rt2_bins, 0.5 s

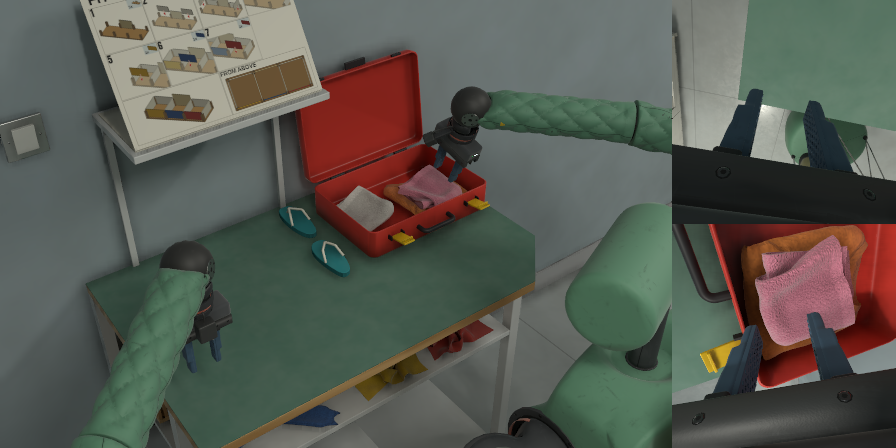R 847 -314 944, 35 0 -94, 93 10 34, 40. L 616 433 941, 0 0 -100, 1 -100 0, 37. Camera -408 791 1978, 69 -43 -58, -55 -83 -3

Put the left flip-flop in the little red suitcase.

0 122 176 131 116 147 183 136 128 128 128 128 128 128 169
